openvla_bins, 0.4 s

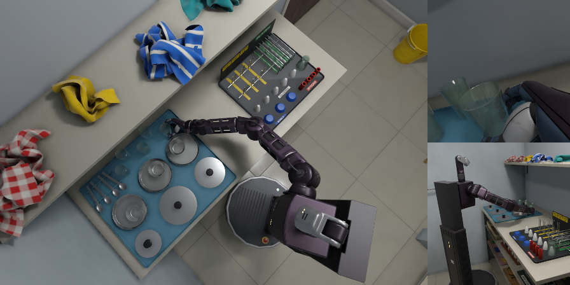R -241 -61 1295, -75 54 39, -51 -84 17, 41, tips 13 12 104, 20 66 105, 5 65 105, -8 33 51, -18 33 46. Base. Camera 1290, 0 -21 -98

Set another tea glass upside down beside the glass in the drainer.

130 119 87 130 127 126 84 128 128 128 128 128 128 128 128 128 128 128 127 128 129 127 128 128 128
